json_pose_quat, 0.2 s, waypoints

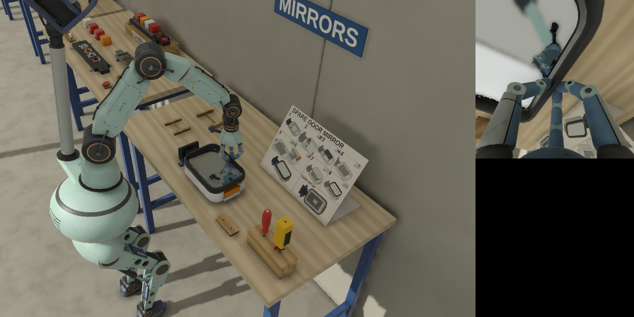R 425 -209 98, 1 0 -100, 100 -5 1, 6, tips 0 -14 146, 5 8 144, -5 8 143. Base. Camera -393 -1263 1241, 48 59 -65, 79 -61 2
{"arm": {"position": [0.425, -0.209, 0.098], "rotation": [0.003, 0.723, 0.691, 0.002], "gripper": 0.006, "thumb": [0.000, -0.014, 0.146], "index": [0.005, 0.008, 0.144], "middle": [-0.005, 0.008, 0.143]}, "base": [0.000, 0.000, 0.000]}

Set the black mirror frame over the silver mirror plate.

{"arm": {"position": [0.424, -0.208, 0.095], "rotation": [0.002, 0.723, 0.691, 0.001], "gripper": 0.028, "thumb": [0.000, 0.016, 0.125], "index": [-0.022, -0.013, 0.117], "middle": [0.022, -0.012, 0.116]}}
